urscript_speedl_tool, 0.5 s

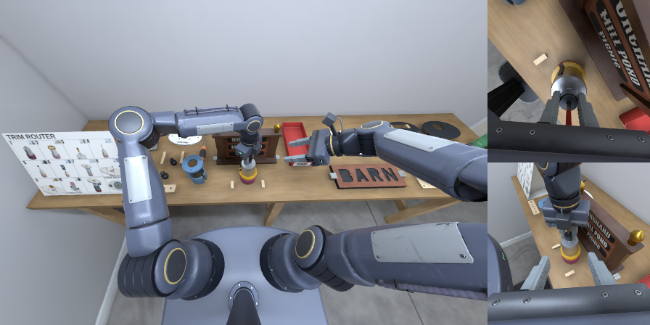R 160 440 337, -73 62 29, 37 0 93, 60. L 20 568 393, 0 100 -1, 60 0 80, 26. Base. Head -3 56. Camera 728, 0 83 55, 100 0 0

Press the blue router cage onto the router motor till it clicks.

speedl(in_tool([0.000, 0.000, 0.000, 0.00, 0.00, 0.00]), a=5) # right
rq_move(117) # right
speedl(in_tool([-0.001, 0.001, -0.003, 0.00, 0.00, 0.00]), a=5) # left
rq_move(162) # left
set_base([0.000, 0.000, 0.000])
set_head([0.00, 0.00])
